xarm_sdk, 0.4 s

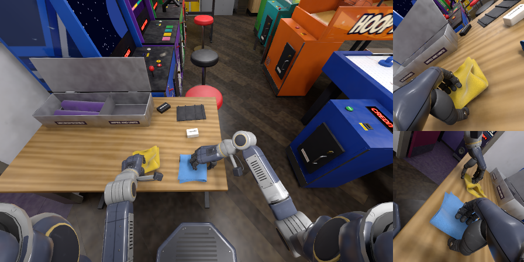R 389 -27 19, 0 14 -99, 0 99 14, 45, tips 15 17 124, 21 76 125, 4 77 125, -12 77 121, -28 79 109. L 382 235 20, 18 5 -98, -95 -24 -19, 45, tips 15 -17 124, 21 -77 125, 4 -77 125, -13 -77 121, -27 -79 109. Base. Head 0 52. Camera 107 0 644, 61 0 -79, 0 -100 0
right.set_servo_cartesian([389.4, -27.0, 19.0, 172.0, 0.1, -179.9])
right.set_gripper_position(394)
right.move_thumb(15.1, 17.0, 124.3)
right.move_index(21.5, 76.3, 125.0)
right.move_middle(4.3, 76.7, 125.4)
right.move_ring(-12.3, 77.2, 121.4)
right.move_little(-27.5, 79.2, 109.0)
left.set_servo_cartesian([382.2, 234.7, 20.5, -169.1, 0.1, -76.0])
left.set_gripper_position(400)
left.move_thumb(14.6, -16.9, 124.1)
left.move_index(21.0, -76.9, 125.4)
left.move_middle(3.8, -77.3, 124.9)
left.move_ring(-12.8, -77.0, 121.5)
left.move_little(-27.4, -79.0, 109.4)
base.move(0.0, 0.0, 0.0)
head.move(0.0, 52.0)

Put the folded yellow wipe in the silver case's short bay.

right.set_servo_cartesian([389.2, -26.9, 17.6, 172.1, 0.1, -179.9])
right.set_gripper_position(346)
right.move_thumb(14.9, 22.2, 124.2)
right.move_index(21.5, 73.3, 125.0)
right.move_middle(4.3, 72.7, 125.4)
right.move_ring(-12.3, 73.2, 121.4)
right.move_little(-27.5, 74.2, 108.9)
left.set_servo_cartesian([382.4, 234.2, 18.9, -169.2, 0.0, -76.2])
left.set_gripper_position(351)
left.move_thumb(15.4, -21.8, 124.0)
left.move_index(21.0, -72.9, 125.4)
left.move_middle(3.8, -73.3, 124.9)
left.move_ring(-12.8, -73.0, 121.5)
left.move_little(-27.4, -76.0, 109.4)
base.move(0.3, 0.0, 0.0)
